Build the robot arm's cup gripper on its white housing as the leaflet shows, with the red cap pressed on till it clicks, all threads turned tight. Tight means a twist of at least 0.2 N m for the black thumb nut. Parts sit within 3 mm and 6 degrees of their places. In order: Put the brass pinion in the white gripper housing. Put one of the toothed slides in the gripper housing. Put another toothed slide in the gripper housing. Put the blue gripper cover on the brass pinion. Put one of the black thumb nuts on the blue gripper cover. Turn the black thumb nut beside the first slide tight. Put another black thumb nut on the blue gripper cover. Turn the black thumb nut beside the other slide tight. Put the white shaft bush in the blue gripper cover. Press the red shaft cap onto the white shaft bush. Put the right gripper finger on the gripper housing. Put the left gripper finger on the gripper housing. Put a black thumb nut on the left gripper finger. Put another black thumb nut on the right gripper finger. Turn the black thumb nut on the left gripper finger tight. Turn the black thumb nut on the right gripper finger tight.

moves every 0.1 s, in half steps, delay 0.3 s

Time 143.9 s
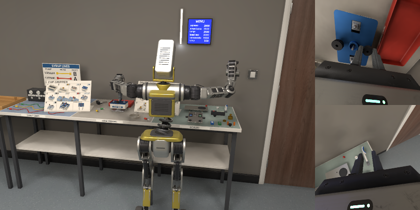C517 R670608792530572563590500457024e635613704 L412664818500600500529500596026e415612746

L503500501500612500500
L503500501500612500500
L503500501500610500500
L504500500500610500500
L505500502500610500500
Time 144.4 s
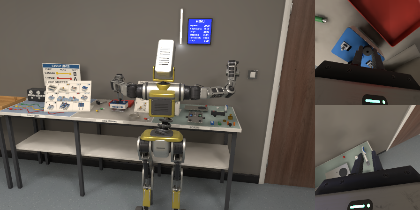C517 R670608792530572563590500457024e635613704 L412664818500600500597500525025e416612746

L505500502500610500500
L505500502500612500500
L505500502500612500500
L505498502502610499500
L506498499502610499500
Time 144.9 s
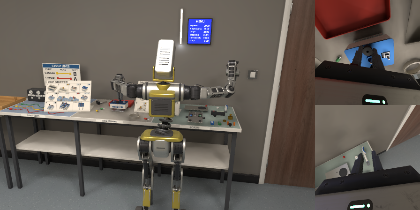C517 R670608792530572563590500457024e635613704 L412664818500600500572500430025e416612746

L506498499500612500500
L506498499500612500500
L506498499500610500500
L506498499499610498500
L506498499499612498500
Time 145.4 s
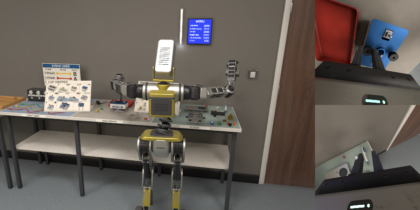C517 R670608792530572563590500457024e635613704 L412664818499600500477500403025e416611746

L506498499499604498511
L505498497499566498500
hold
hold
L498500501500492500500
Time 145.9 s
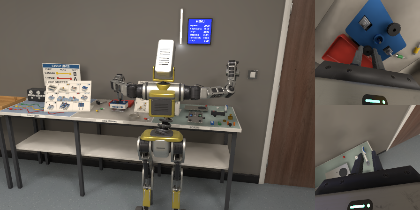C517 R670608792530572563590500457024e635613704 L412665818500600500406500467034e416611746

L500500500500454500500
L500500500500414500500
L500500500500394500500
L500500500500390500500
L500500500500390500500
